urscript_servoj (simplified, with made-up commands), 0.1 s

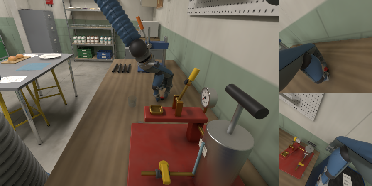R joints 149 8 1 99 -16 -13 9, 771 -311 467, 0 0 -100, 100 0 0, 154, tips 26 -17 196, 37 167 199, 7 168 200, -22 168 194. L joints 92 2 13 56 89 29 -63, 895 293 26, 6 -6 -100, -76 -64 0, 19, tips 26 -43 198, 28 -106 200, 11 -70 120, -18 -64 107. Torso joints 493. Camera 756 -431 437, 1 88 -48, 100 0 2
right: servoj([2.6061, 0.1318, 0.0146, 1.7347, -0.2809, -0.2247, 0.1571])
right: rq_move(0)
right: set_thumb([0.026, -0.017, 0.196])
right: set_index([0.037, 0.167, 0.199])
right: set_middle([0.007, 0.168, 0.200])
right: set_ring([-0.022, 0.168, 0.194])
left: servoj([1.6134, 0.0412, 0.2203, 0.9800, 1.5592, 0.5068, -1.0960])
left: rq_move(223)
left: set_thumb([0.026, -0.043, 0.198])
left: set_index([0.028, -0.106, 0.200])
left: set_middle([0.011, -0.070, 0.120])
left: set_ring([-0.018, -0.064, 0.107])
set_torso([0.493])

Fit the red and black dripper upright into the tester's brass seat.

right: servoj([2.6053, 0.1318, 0.0148, 1.7337, -0.2808, -0.2252, 0.1570])
left: servoj([1.6089, 0.0411, 0.2207, 0.9755, 1.5594, 0.5065, -1.0977])
left: rq_move(224)
left: set_thumb([0.026, -0.044, 0.198])
left: set_index([0.028, -0.107, 0.200])
left: set_middle([0.011, -0.070, 0.119])
left: set_ring([-0.018, -0.064, 0.106])
